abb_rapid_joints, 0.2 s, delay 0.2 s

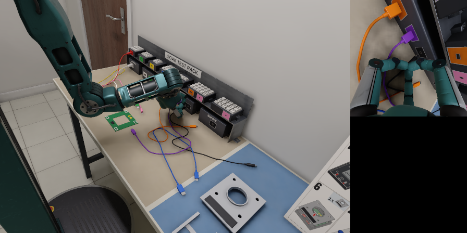R joints 24 7 102 39 -106 35, 506 -78 31, 64 0 -77, 39 -86 32, 0, tips 0 -9 137, 6 3 135, -8 5 137. Torso joints 678. Base. Camera -30 -603 554, 56 57 -60, 76 -64 9
MoveAbsJ [24.4,7.2,102.0,38.9,-105.8,35.4], vmax, fine, tool0;
g_MoveTo 0.3;
Set_thumb [0.0,-9.2,136.9];
Set_index [5.6,3.2,134.6];
Set_middle [-8.5,4.9,137.1];
Set_torso [678.0];
Set_base [0.0,0.0,0.0];

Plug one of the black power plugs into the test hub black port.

MoveAbsJ [24.3,7.7,101.1,38.9,-105.3,35.2], vmax, fine, tool0;
g_MoveTo 0.0;
Set_thumb [0.0,-2.2,132.9];
Set_index [0.6,0.2,130.7];
Set_middle [-0.5,-0.1,131.1];
Set_base [-0.1,0.0,0.0];
